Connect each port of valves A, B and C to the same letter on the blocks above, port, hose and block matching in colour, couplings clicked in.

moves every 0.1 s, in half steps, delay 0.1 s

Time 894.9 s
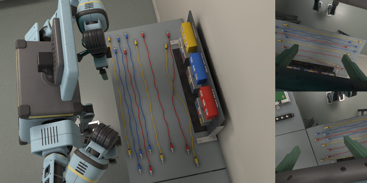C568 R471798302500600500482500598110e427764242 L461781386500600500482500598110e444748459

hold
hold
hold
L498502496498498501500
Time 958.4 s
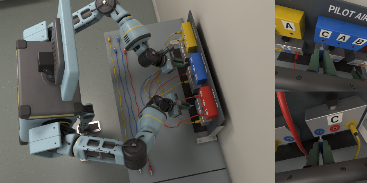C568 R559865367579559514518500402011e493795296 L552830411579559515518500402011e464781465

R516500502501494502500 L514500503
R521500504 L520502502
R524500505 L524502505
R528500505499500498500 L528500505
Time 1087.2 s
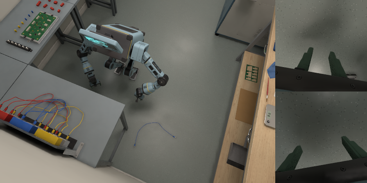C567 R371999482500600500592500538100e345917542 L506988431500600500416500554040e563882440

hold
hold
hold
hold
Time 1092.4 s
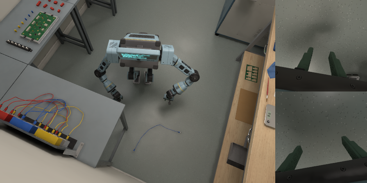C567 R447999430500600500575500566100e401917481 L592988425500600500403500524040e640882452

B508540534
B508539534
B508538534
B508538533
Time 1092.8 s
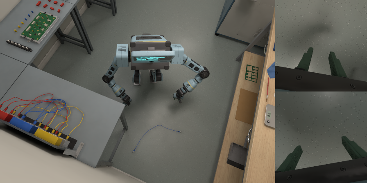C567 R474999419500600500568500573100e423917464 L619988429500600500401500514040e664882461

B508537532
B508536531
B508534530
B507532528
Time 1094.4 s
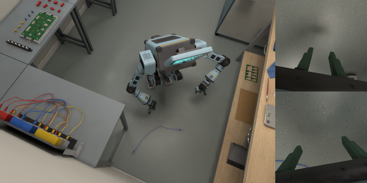C567 R544999405500600500547500588100e486917435 L681988451500600500401500489040e719882495

B509502506
B520504513
B531507521
B541510527
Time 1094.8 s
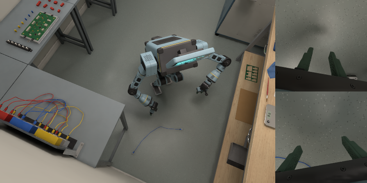C567 R549999399500600500545500589100e489917430 L686988449500600500401500486040e722882494

B549512533
B556513537
B561515541
B564516543
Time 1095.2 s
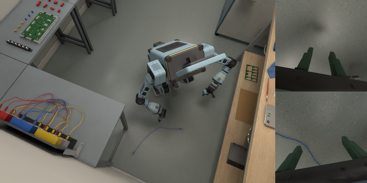C567 R573999378500600500536500593100e509917404 L704988442500600500403500476040e734882490

B565516544
B564516543
B561515541
B556514538
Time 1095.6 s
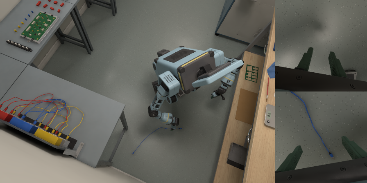C567 R607999355500600500523500597100e540917372 L728988435500600500407500464040e751882487

B549512534
B541510528
B532507522
B522505515
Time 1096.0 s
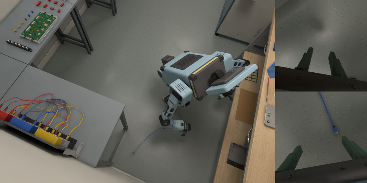C567 R633999341500600500514500599100e567917350 L746989432500600500411500455040e765882486

B511502507
hold
hold
hold
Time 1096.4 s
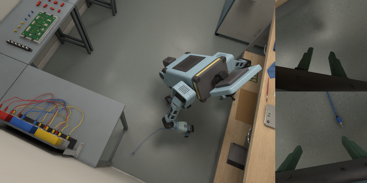C567 R639999338500600500512500599100e574917345 L750988432500600500412500453040e769882486

hold
hold
hold
hold
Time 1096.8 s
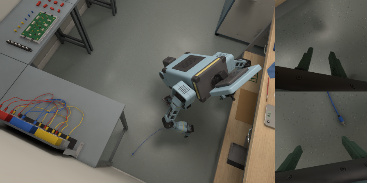C567 R639999339500600500512500599100e574917345 L750988432500600500412500453040e769882486

hold
hold
hold
hold
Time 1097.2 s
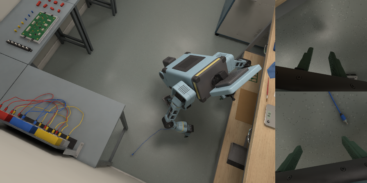C567 R639999338500600500512500599100e574917345 L750988432500600500412500453040e769882486

hold
hold
hold
hold
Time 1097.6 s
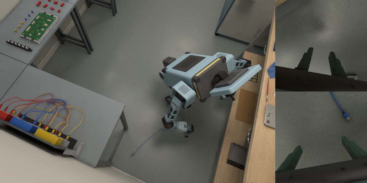C567 R639999338500600500512500599100e574917345 L750988432500600500412500453040e769882486

hold
hold
hold
hold
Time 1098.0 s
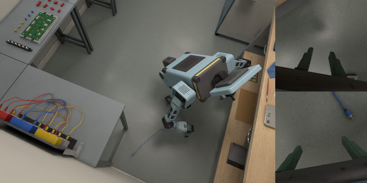C567 R639999338500600500512500599100e574917345 L750988432500600500412500453040e769882486

hold
hold
hold
hold
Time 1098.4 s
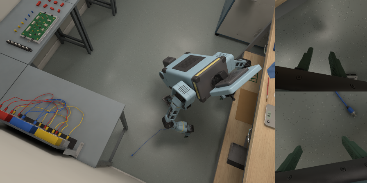C567 R639999338500600500512500599100e574917345 L750988432500600500412500453040e769882486

hold
hold
hold
hold
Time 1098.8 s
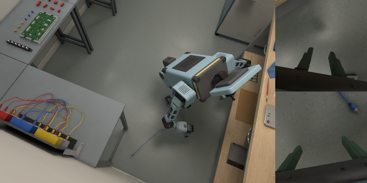C567 R639999338500600500512500599100e574917345 L750988432500600500412500453040e769882486

hold
hold
hold
hold
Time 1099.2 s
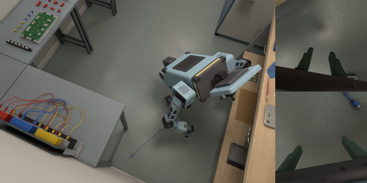C567 R639999338500600500512500599100e574917345 L750988432500600500412500453040e769882486

hold
hold
hold
hold
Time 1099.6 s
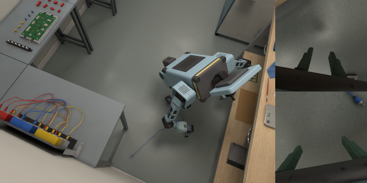C567 R639999338500600500512500599100e574917345 L750988432500600500412500453040e769882486

hold
hold
hold
hold
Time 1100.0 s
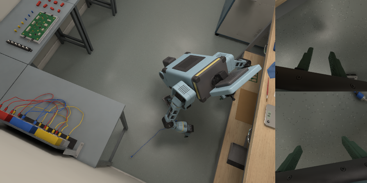C567 R639999338500600500512500599100e574917345 L750988432500600500412500453040e769882486

hold
hold
hold
hold
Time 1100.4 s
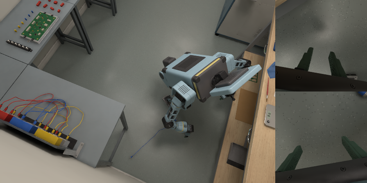C567 R639999338500600500512500599100e574917345 L750988432500600500412500453040e769882486

hold
B498500500
B492501500
B481504500
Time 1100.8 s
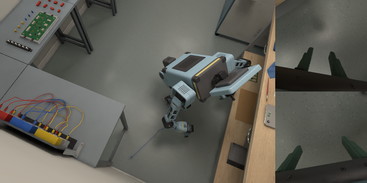C567 R638999339500600500512500599100e574917345 L749989432500600500412500453040e769882486

B469506500
B458508500
B449510500
B443511500
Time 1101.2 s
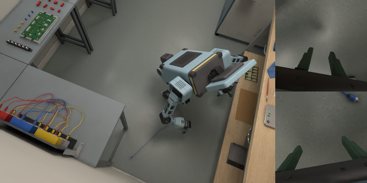C567 R632999352500600500512500599100e568917356 L743989445500600501412500453040e763882497

B438512499
B436513499
B436513500
B439512500
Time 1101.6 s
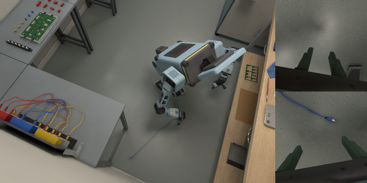C567 R619999377500600500512500599100e556917380 L730988470500600500412500453040e751882521

B444510500
B451509500
B459508500
B469506500
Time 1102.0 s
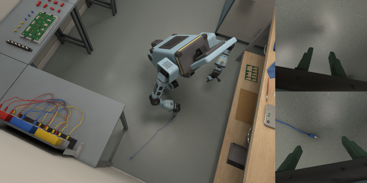C567 R608999398500600500512500599100e545917403 L719988491500600500412500453040e740882544

B481504500
hold
hold
hold
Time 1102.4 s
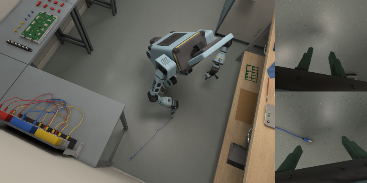C567 R605999404500600500512500599100e540917411 L716988498500600500412500453040e736882552

hold
hold
hold
hold
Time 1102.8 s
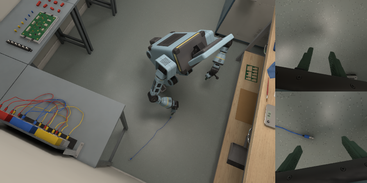C567 R605999404500600500512500599100e541917411 L716988497500600500412500453040e736882552

hold
hold
R498502499500494500460
R497506498500488500500
